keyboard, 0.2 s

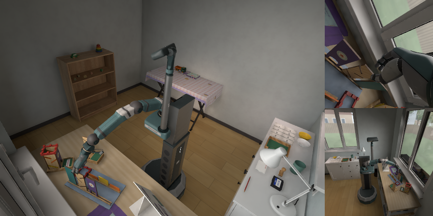R -464 1043 734, -27 95 12, -41 0 -91, 24, tips 15 27 125, 22 66 125, 4 66 125. Base. Camera 1284, 5 56 82, 100 -8 0

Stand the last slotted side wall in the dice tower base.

> a5 f14 s3 x1
